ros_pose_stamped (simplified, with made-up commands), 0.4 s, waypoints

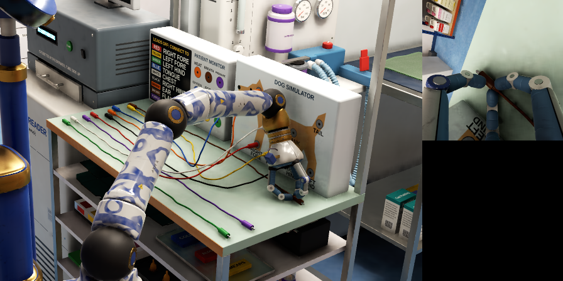R 610 26 5, -3 -51 -86, 6 86 -51, 14, tips 0 -20 132, 11 6 132, -11 6 133. Base. Camera -536 -1068 842, 57 72 -40, 80 -60 5
pose: {position: {x: 0.6101, y: 0.0258, z: 0.0050}, orientation: {x: -0.032, y: -0.964, z: 0.265, w: 0.009}}
gripper: {position: 0.0137}
thumb: {thumb_x: 0.0000, thumb_y: -0.0199, thumb_z: 0.1324}
index: {index_x: 0.0108, index_y: 0.0058, index_z: 0.1325}
middle: {middle_x: -0.0109, middle_y: 0.0057, middle_z: 0.1326}
base: {forward: 0.0000, left: 0.0000, turn_left: 0.000}

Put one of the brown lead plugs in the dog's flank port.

pose: {position: {x: 0.6102, y: 0.0261, z: 0.0023}, orientation: {x: -0.030, y: -0.964, z: 0.263, w: 0.011}}
gripper: {position: 0.0075}
thumb: {thumb_x: 0.0000, thumb_y: -0.0167, thumb_z: 0.1309}
index: {index_x: 0.0093, index_y: 0.0054, index_z: 0.1299}
middle: {middle_x: -0.0084, middle_y: 0.0052, middle_z: 0.1300}
base: {forward: 0.0001, left: -0.0001, turn_left: 0.000}
